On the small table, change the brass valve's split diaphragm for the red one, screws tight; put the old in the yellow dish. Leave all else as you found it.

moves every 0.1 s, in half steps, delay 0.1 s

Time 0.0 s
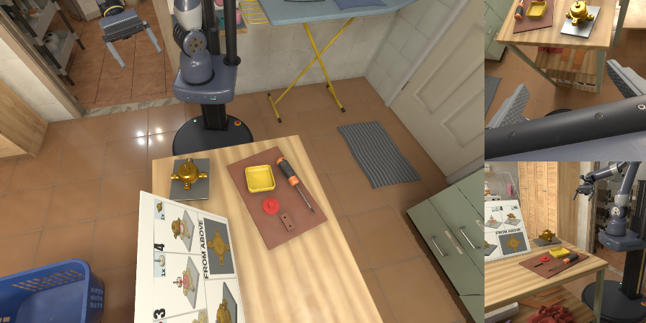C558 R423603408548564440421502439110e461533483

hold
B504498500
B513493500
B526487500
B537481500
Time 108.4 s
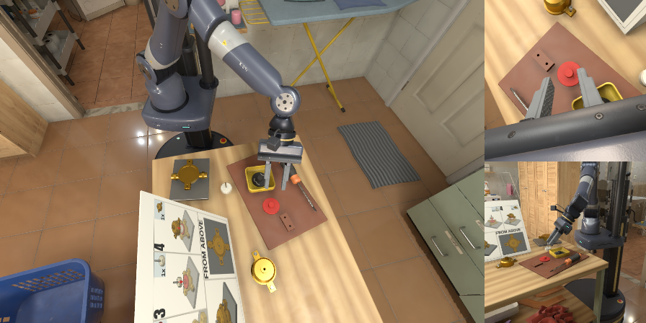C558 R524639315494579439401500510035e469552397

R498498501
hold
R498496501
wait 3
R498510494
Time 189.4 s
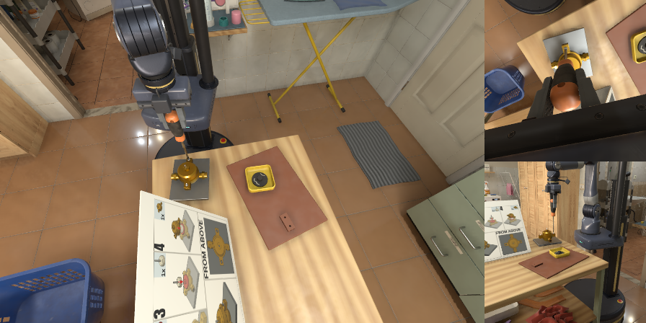C558 R459607344499600499598501518031e427532421

R498498501500384500500
R498498501500388500500
R498500501500386500500
R498500501502386499500
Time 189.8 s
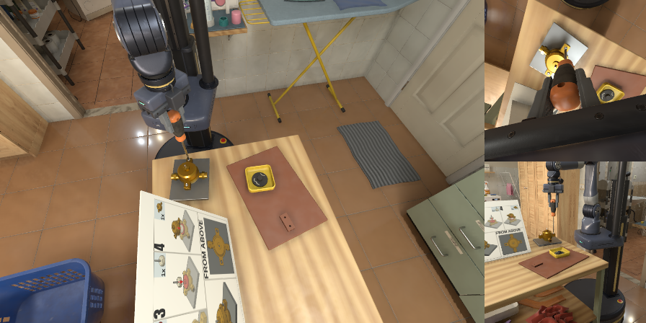C558 R459607344500600499549501587031e427532421

R498498501502386499500
R497498500500386500500
R498498501499384498500
R498500501499394498500
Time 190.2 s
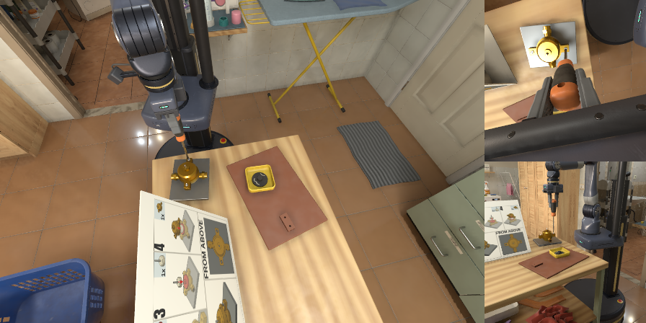C558 R459607344500600500475500597031e427532421

R498506501500436500500
R498512501500486500500
R500508500500546500500
R498504501500592500500
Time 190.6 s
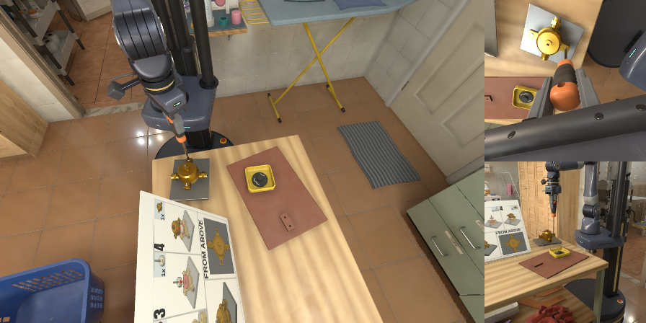C558 R459608344501600500436501577031e427532421

R498502501500610500500
R498502501500616500500
R498504501500618500500
R498504501500618500500
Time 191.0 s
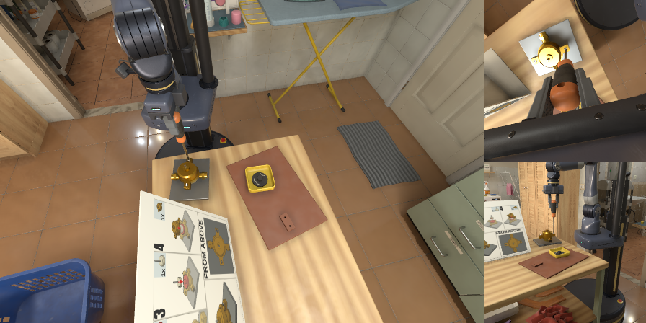C558 R459608344500600499514501599031e427532421

R500504500500616500500
R500502500500616500500
R498502501500616500500
R498504501500618500500
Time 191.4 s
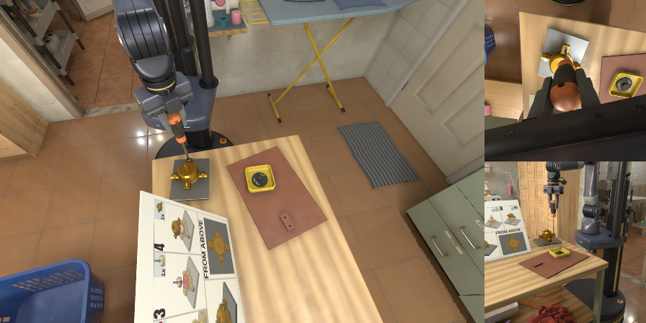C558 R459608344499600499585501552031e428532421

R498502501500618500500
R498502501500616500500
R498502501500616500500
R498502501500616500500
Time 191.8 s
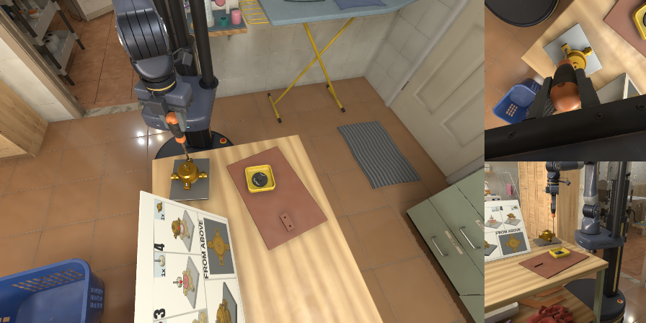C558 R459609344499600500594501467031e428532420

R498502501500618500500
R500502500500618500500
R500502500500616500500
R498502501500616500500
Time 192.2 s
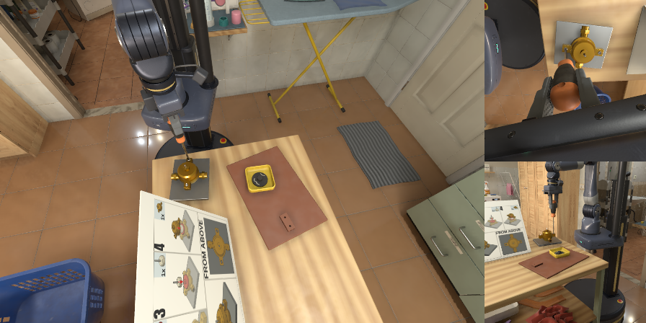C558 R459609344499600501535501406031e428532420

R498502501500618500500
R498502501500616500500
R498502501500618500500
R498502501500608500500
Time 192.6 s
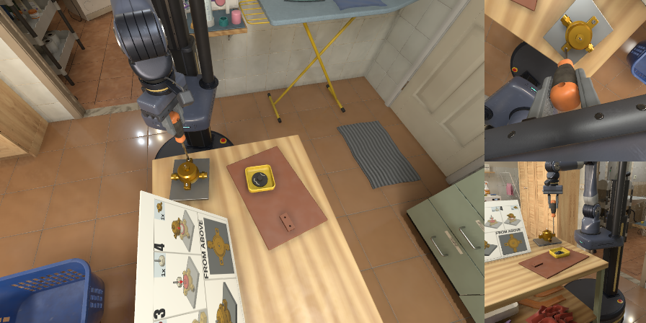C558 R459609344500600501450501414031e428532420

R500502500500568500500
R500502500500524500500
hold
hold
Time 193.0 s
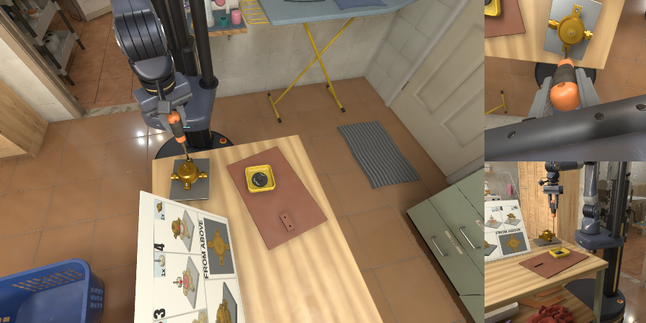C558 R459609344500600501419501441031e428532420

R498496501500494500500
R500490500500482500500
R500490500500444500500
R498496501500406500500
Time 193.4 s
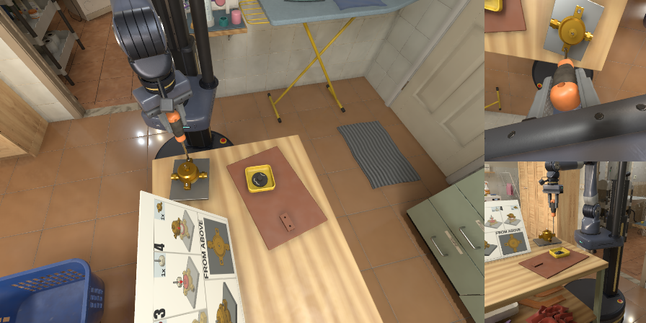C558 R459607344500600501427501432031e428532420

R497498502502390499500
R498498501502386499500
R498498501500386497500
R498498501499386498500
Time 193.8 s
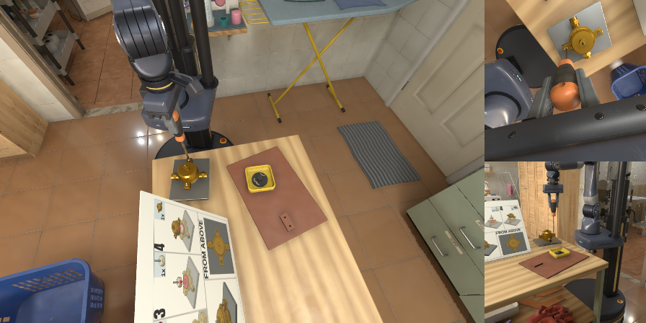C558 R459607344499600501491501400031e428532420

R497498500500384500500
R498500501500386500500
R498500501502386499500
R498498501502386499500
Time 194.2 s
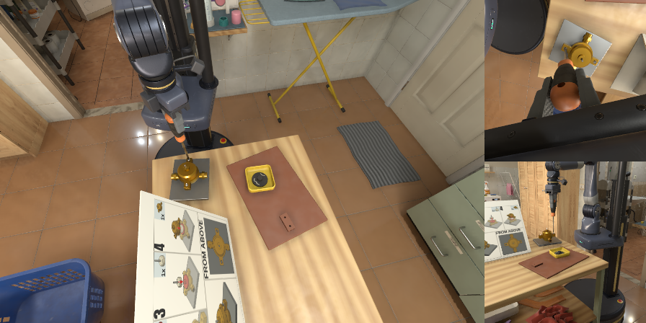C558 R459607344499600500570501429031e428532420

R497498500500386500500
R498500501500386500500
R498500501500386500500
R498498501502386499500
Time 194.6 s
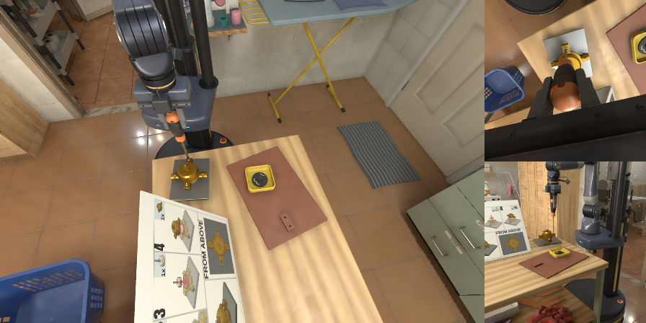C558 R459607344499600500600501507031e428532420

R498498501502386499500
R498498501499386498500
R498498501499386498500
R498498501500384500500
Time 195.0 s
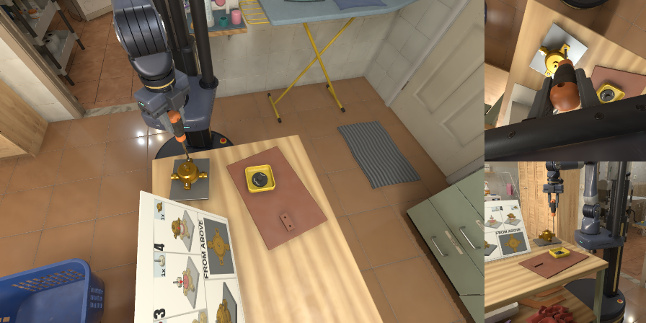C558 R459607344500600499549501587031e427532421

R500500500500384500500
R500500500500386500500
R498498501500388500500
R498498501502394499500
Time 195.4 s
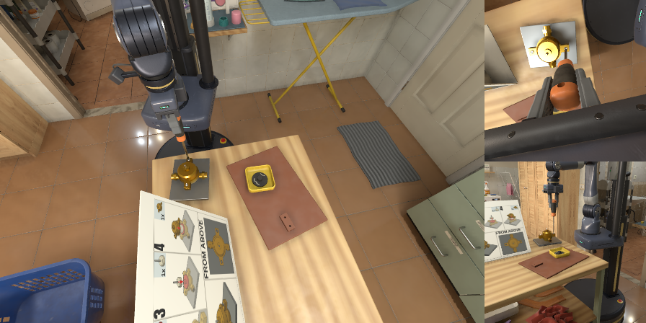C558 R459607344500600499465501594031e427532421

R498506501500434497500
R498512501499486498500
R498508501498546501500
R500504500500592500500
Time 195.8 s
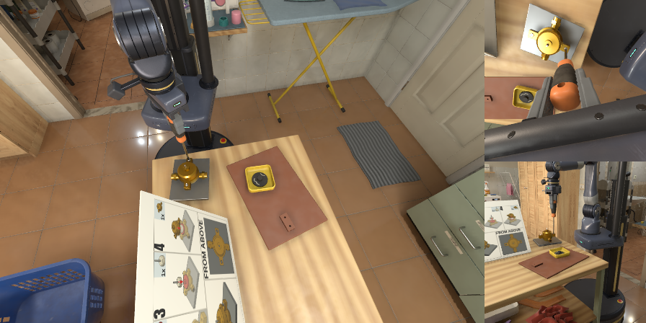C558 R459608344501600499433501574031e427532421

R497502500500610500500
R497502500500616500500
R498502501500618500500
R498504501500616500500
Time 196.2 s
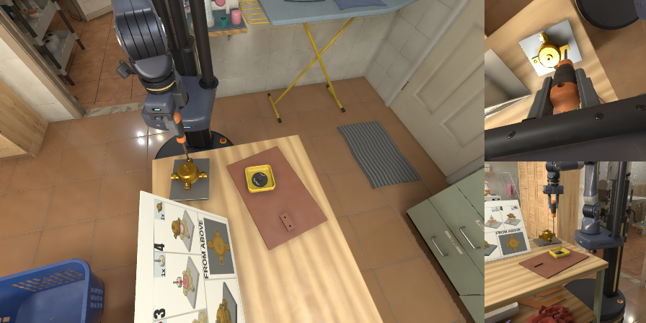C558 R459609344500600499514501599031e427532421

R498502501500616500500
R498502501500616500500
R498502501500616500500
R498502501500618500500
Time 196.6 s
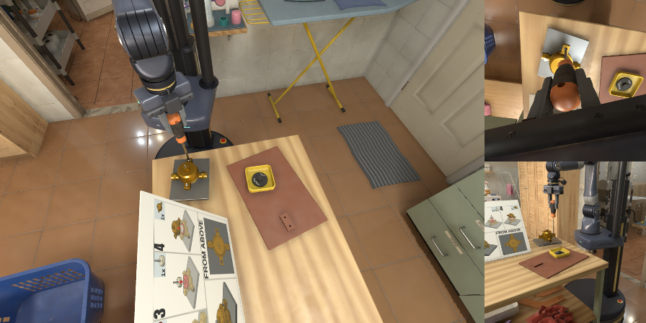C558 R459609344499600499585501552031e427532421

R500502500500618500500
R500502500500616500500
R498502501500616500500
R498502501500618500500
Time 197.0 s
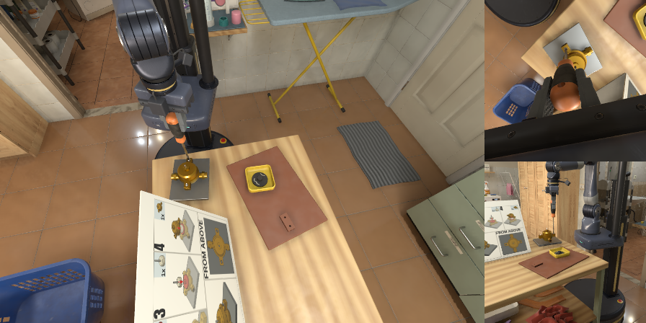C558 R459609344499600500594501467031e428532420

R498502501500618500500
R498502501500616500500
R498502501500616500500
R500502500500616500500
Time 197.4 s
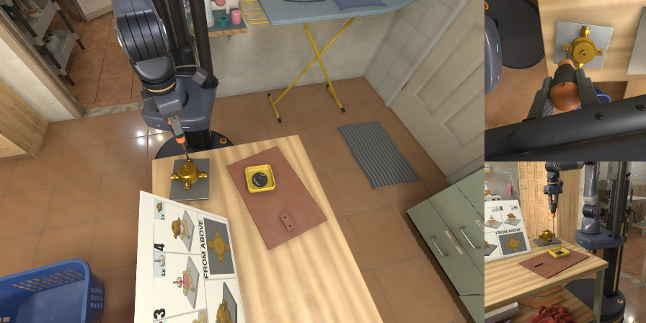C558 R459609344499600501534501406031e428532420

R500502500500616500500
R500502500498616501500
R498502501498616501500
R498502501497608500500
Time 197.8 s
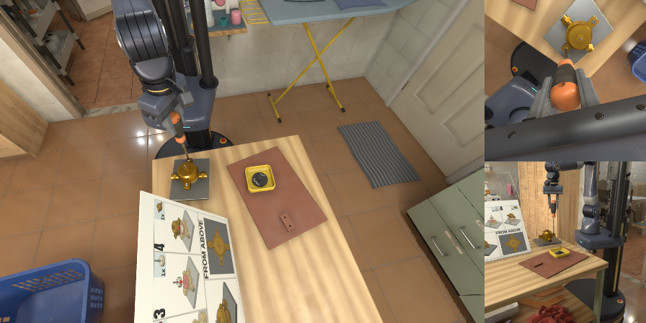C558 R459609344500600501459501409031e428532419

R498502501499568498500
R500502500500524500500
hold
hold
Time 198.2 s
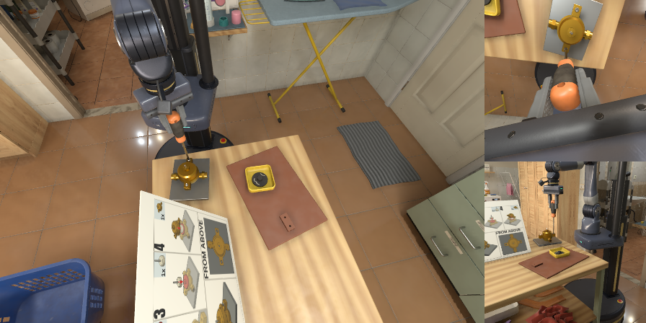C558 R459609344500600501419501441031e428532420

R498496501499494498500
R498490501499482498500
R499490498500444500500
R497494500500406500500
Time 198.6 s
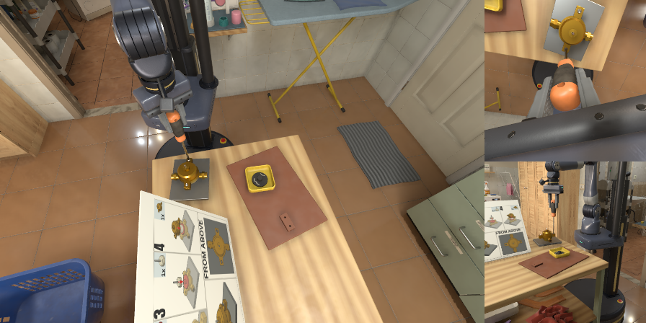C558 R459608344500600500427501432031e427532420

R498498501502390499500
R498498501502386499500
R498500501500386500500
R498500501500386500500
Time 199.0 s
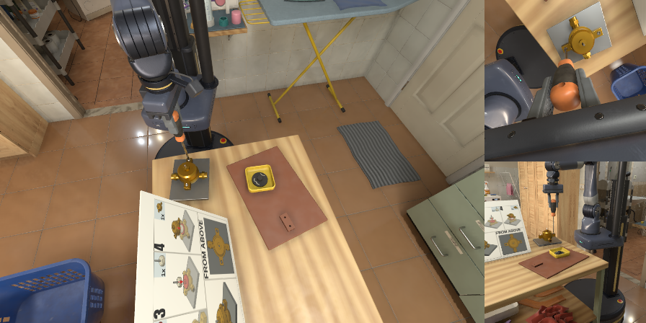C558 R459607344500600501502501400031e428532420

R498498501502386499500
R498498501502386499500
R498500501499386498500
R498500501499386498500
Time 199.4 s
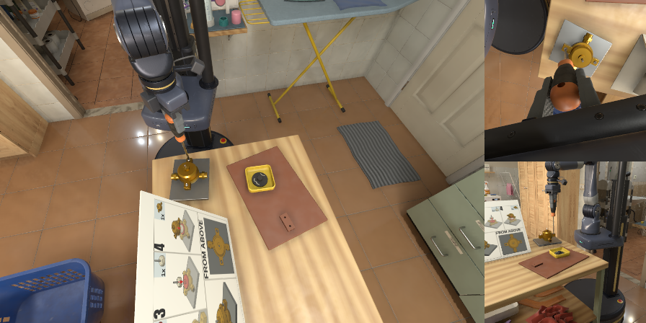C558 R459607344499600501570501429031e428532420

R498498501500386500500
R498498501500386500500
R498498501500386500500
R497498500502386499500
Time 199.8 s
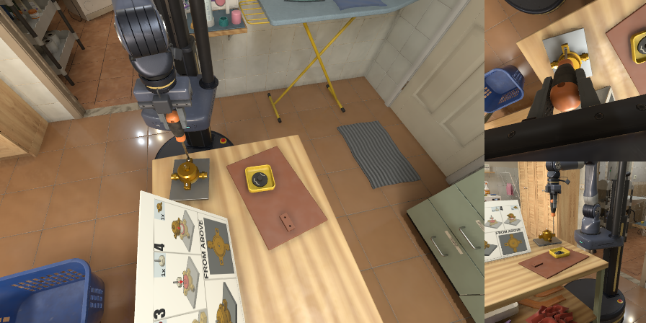C558 R459607344499600499598501519031e427532421

R497498500502386499500
R498500501500386500500
R498500501500386500500
R500498500500386500500
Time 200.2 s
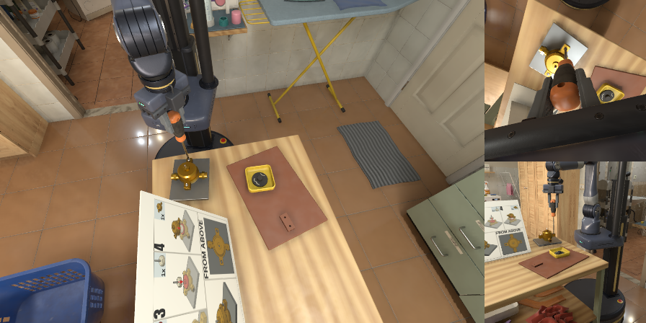C558 R459608344500600499549501587031e427532421

R500498500499386498500
R498498501499386498500
R498498501500386500500
R498500501500394500500
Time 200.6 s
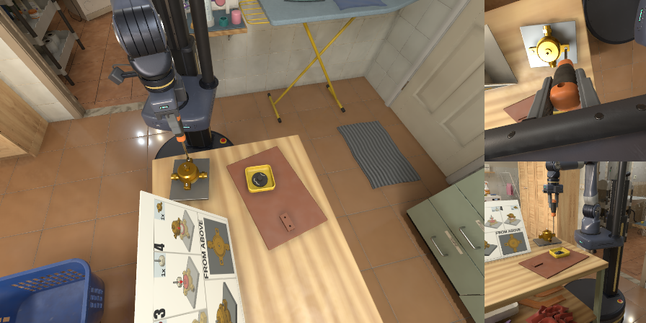C558 R459607344501600499475501597031e427532421

R498506501500434500500
R498512501500486500500
R498508501500546500500
R498502501500592500500
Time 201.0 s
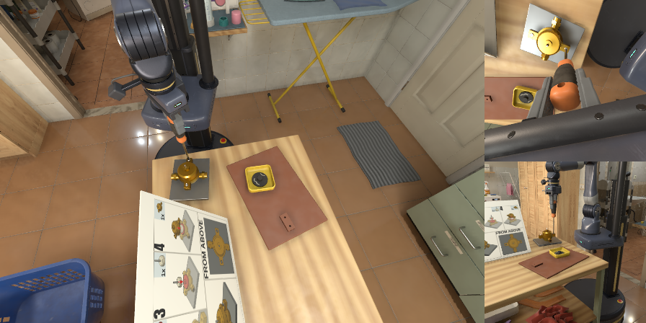C558 R459609344501600499432501574031e427532421

R498502501500612500500
R498502501500616500500
R498502501500618500500
R498502501500618500500
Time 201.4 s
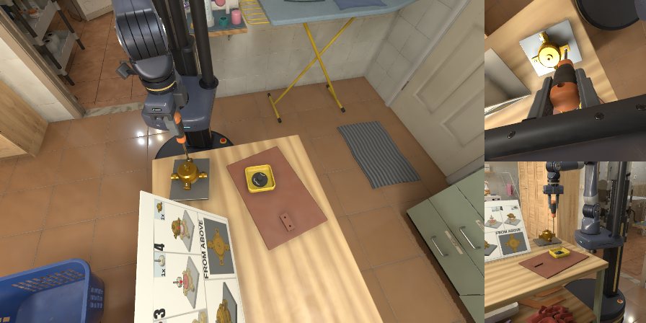C558 R459609344500600499514501599031e427532421

R498502501500616500500
R498502501500618500500
R498502501500618500500
R498502501500618500500
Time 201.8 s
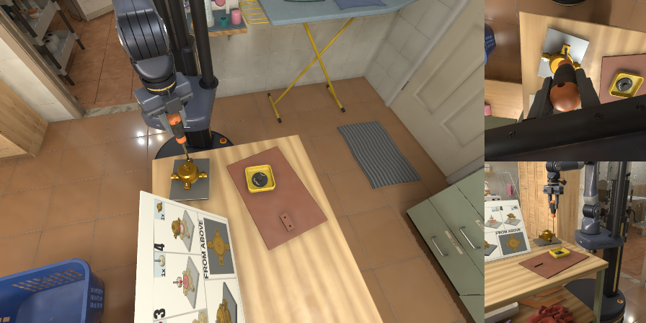C558 R459609344499600499585501552031e428532421

R500502500500618500500
R500502500500618500500
R498502501500616500500
R498502501499618498500
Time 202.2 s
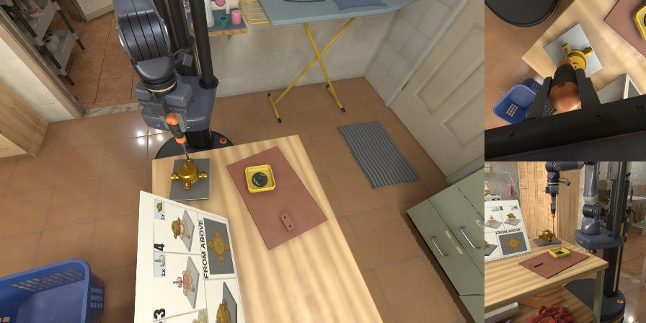C558 R459609344498600500594502467031e428532420

R498502501499618498500
R500502500500616500500
R500502500500616500500
R500502500498618501500
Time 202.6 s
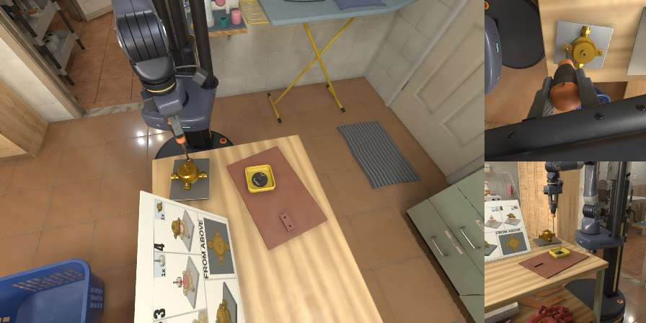C558 R459609344499600501535501406031e428532420

R498502501498618501500
R498502501498616501500
R498502501498616501500
R498502501498610501500
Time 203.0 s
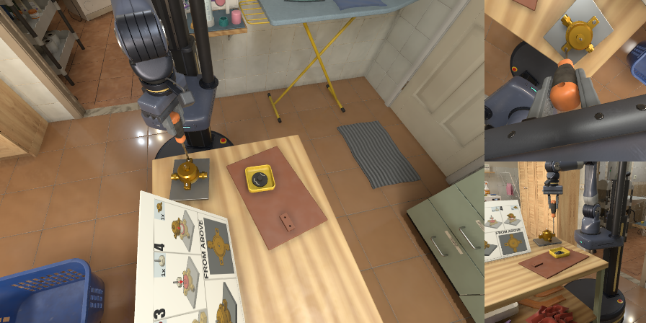C558 R459609344500600501450501413031e428532420

R498502501500568500500
R497502500500526500500
hold
hold
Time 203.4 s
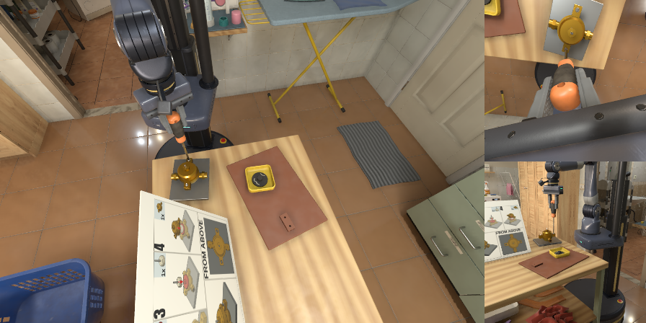C558 R459609344501600501419501441031e428532420

R500496500500494500500
R500490500500482500500
R498490501500448500500
R498494501500414500500
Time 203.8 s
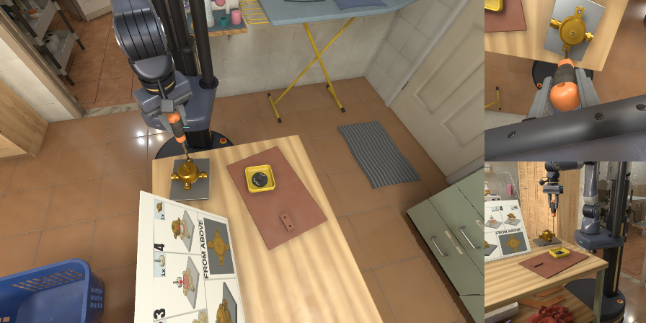C558 R459608344500600501427501432031e428532420

R498498501499398498500
R498500501500396497500
R498498501502396499500
R498498501500394500500
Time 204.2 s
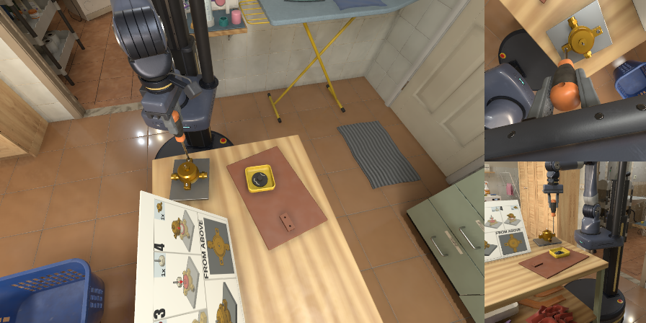C558 R459608344500600501494501400031e428532420

R498500501500394500500
R498500501500394500500
R498498501500394500500
R498498501502394499500
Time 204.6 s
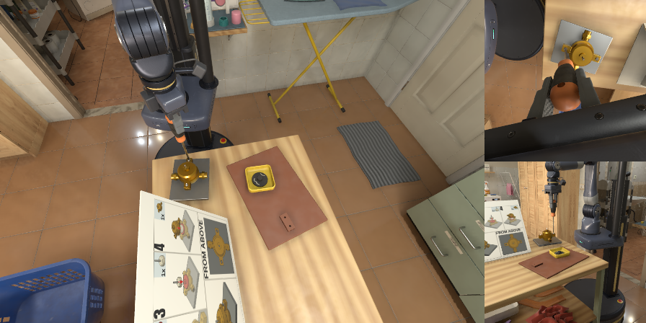C558 R459608344499600500568501427031e428532420

R498498501502394499500
R497500500500396500500
R498498501499394498500
R498498501502394499500
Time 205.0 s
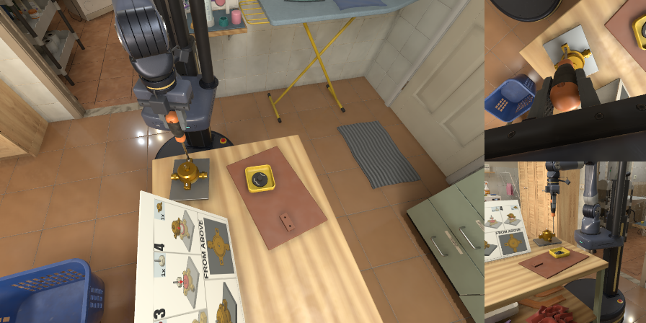C558 R459608344499600500600501499031e428532420

R498498501500396500500
R498500501500402500500
R498506501500438500500
R497512500500488500500
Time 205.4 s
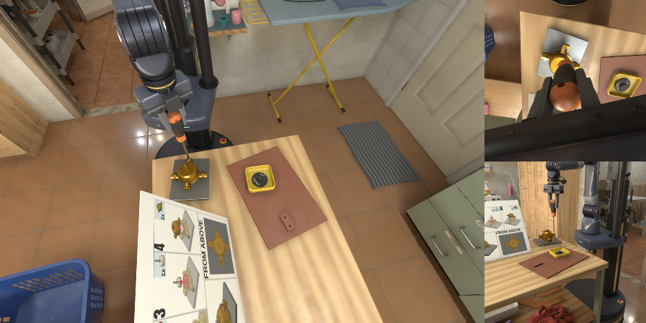C558 R459608344499600499574501567031e427532421

R498508501500544500500
R498504501500588500500
R498502501500606500500
R498502501500610500500
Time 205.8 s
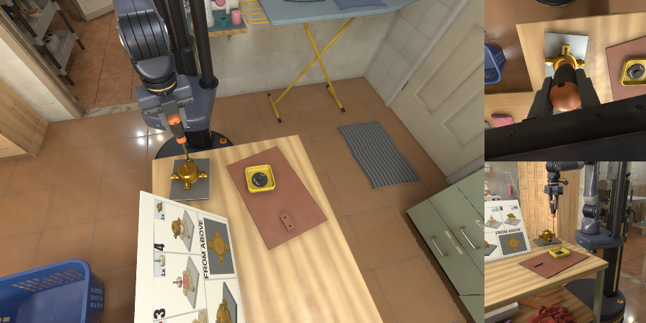C558 R459609344499600499591501541031e428532420

R498502501500610500500
R500502500500610500500
R500502500500610500500
R498502501500610500500
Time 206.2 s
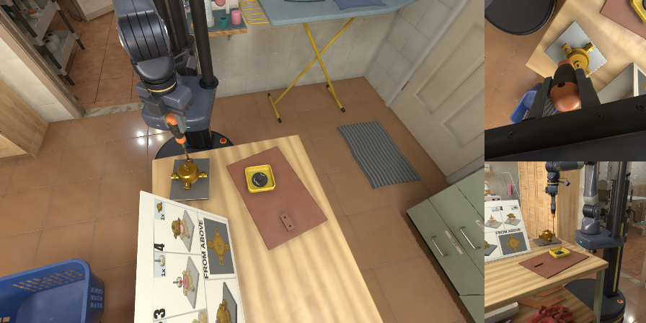C558 R459609344498600500587502452031e428532420

R498502501499610498500
R498502501499608498500
R500502500500594500500
R500502500500580500500
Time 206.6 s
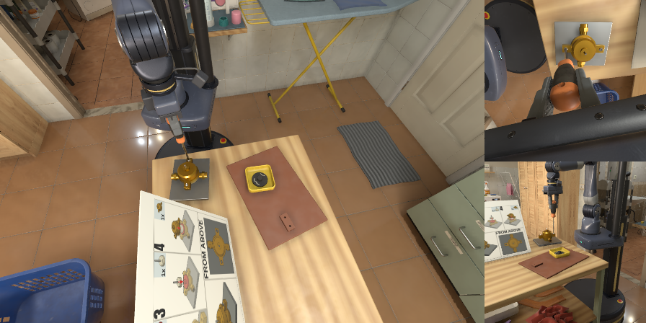C558 R459609344499600501527501404031e428532420

R500502500500574500500
R498502501497572500500
R498502501497572500500
R500502500500568500500
